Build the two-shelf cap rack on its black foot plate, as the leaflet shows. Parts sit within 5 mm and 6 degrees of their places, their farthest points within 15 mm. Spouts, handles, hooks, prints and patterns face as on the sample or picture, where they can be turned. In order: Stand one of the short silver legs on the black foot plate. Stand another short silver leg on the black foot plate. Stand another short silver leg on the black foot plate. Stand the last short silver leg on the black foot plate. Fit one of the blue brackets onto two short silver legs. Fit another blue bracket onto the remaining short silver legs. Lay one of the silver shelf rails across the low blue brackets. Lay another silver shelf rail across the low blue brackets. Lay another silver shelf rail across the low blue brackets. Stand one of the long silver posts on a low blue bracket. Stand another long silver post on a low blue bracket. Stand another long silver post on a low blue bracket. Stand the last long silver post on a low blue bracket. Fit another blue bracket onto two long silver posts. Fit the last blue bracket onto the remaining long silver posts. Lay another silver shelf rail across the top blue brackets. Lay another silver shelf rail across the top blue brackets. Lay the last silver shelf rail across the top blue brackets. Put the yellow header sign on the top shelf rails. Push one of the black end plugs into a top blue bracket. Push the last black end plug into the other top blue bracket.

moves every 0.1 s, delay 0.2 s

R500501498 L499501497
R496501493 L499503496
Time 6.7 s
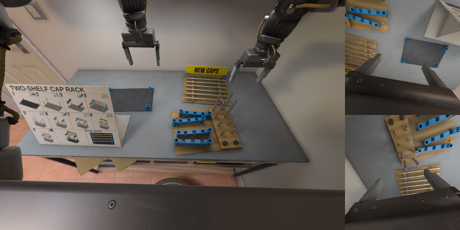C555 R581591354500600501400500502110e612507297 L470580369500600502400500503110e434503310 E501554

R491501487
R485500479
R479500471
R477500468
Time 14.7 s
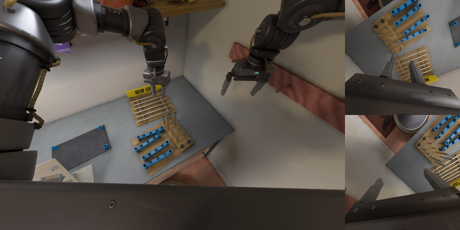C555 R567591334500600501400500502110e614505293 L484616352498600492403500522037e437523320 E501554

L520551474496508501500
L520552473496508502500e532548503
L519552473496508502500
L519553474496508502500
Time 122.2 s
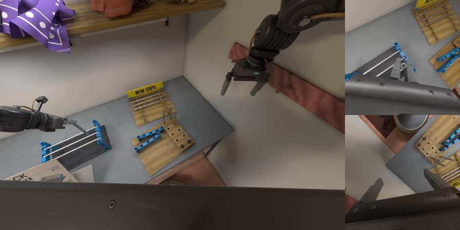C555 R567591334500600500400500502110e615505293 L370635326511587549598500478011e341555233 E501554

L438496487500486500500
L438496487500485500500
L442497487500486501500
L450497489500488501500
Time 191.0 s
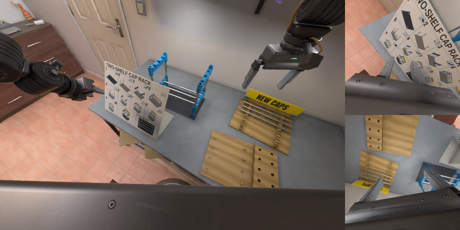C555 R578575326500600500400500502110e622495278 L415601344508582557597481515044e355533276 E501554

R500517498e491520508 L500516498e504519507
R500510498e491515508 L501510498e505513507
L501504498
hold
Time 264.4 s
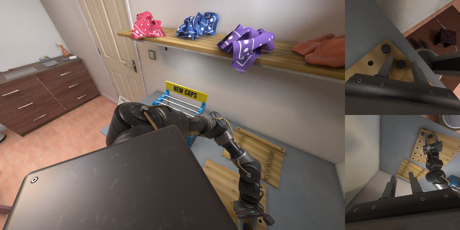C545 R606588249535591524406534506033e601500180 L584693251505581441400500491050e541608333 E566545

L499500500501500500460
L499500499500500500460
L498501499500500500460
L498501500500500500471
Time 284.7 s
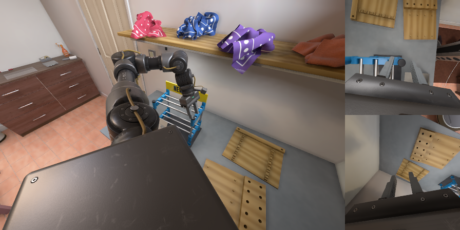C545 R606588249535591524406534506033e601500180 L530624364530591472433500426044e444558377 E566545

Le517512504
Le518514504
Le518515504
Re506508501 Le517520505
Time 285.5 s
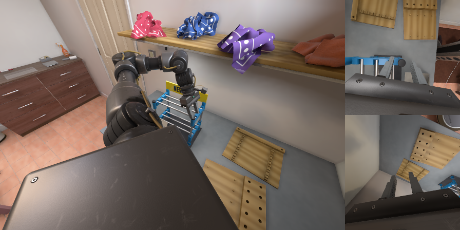C545 R606588249535591524406534506033e601500180 L530624364530591472433500426044e445559377 E566545

L476476496502482496500
L471479492502476495500
L469484491502473494500
L468487493502473493500
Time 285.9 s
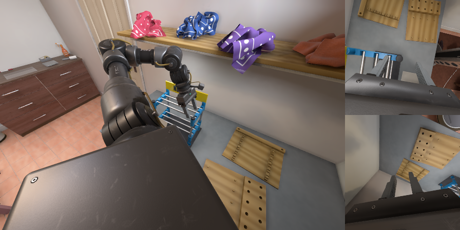C546 R606588249535591524406534506033e601500179 L525617363535591478445501416070e435543372 E566545

L471490495502476494500
L480494497501484497500
L489498499501493499500
L492501499500496500500e514487505
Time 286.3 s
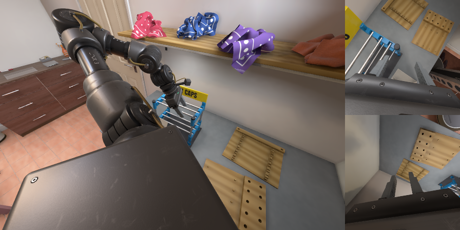C545 R606588249535591524406534506033e601500181 L515611361547588496478507403070e419525357 E566545

L491501499499496500500e532457500
L493499499500497500500e553438498
Le549456502
L500500498501500499500
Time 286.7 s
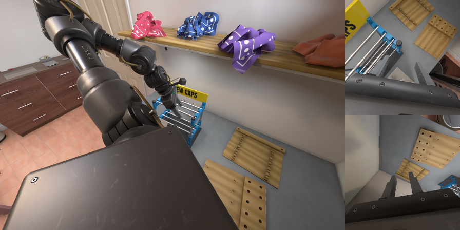C545 R606588249535591524406534506033e601500180 L510610359549587503492508401070e420514350 E566545

hold
hold
hold
hold
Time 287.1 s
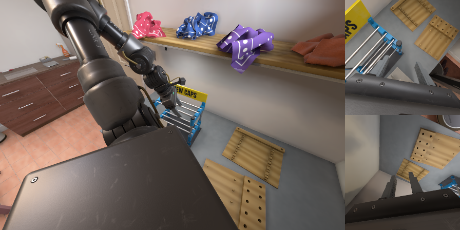C545 R606588249535591524406534506033e600500181 L510609360550587505493509401070e428502349 E566545

L498500499
hold
hold
hold
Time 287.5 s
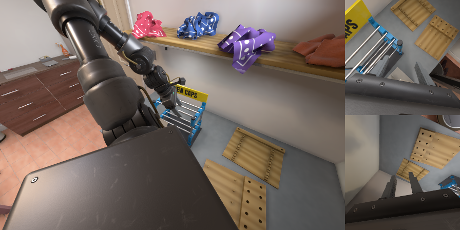C545 R606588249535591524406534506033e601500180 L510609360550587504493509401070e429503349 E566545

hold
hold
hold
hold
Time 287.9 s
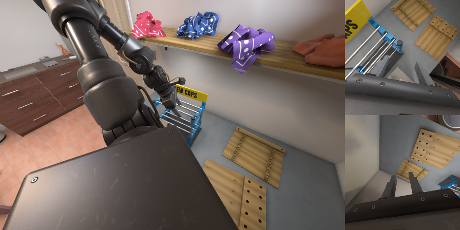C545 R606588249535591524406534506033e601500180 L510609360550587504493509401070e429503349 E566545

hold
hold
hold
hold
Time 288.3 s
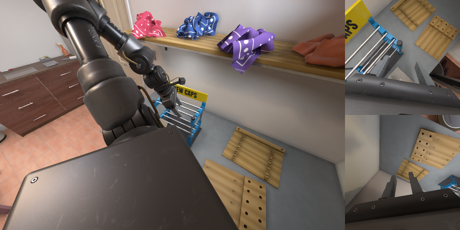C545 R606588249535591524406534506033e601500180 L510609360550587504493509401070e429503349 E566545

hold
hold
hold
hold
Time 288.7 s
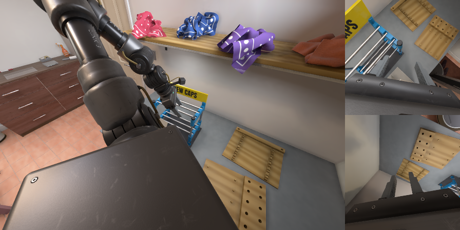C545 R606588249535591524406534506033e601500180 L510609360550587504493509401070e429503349 E566545

done
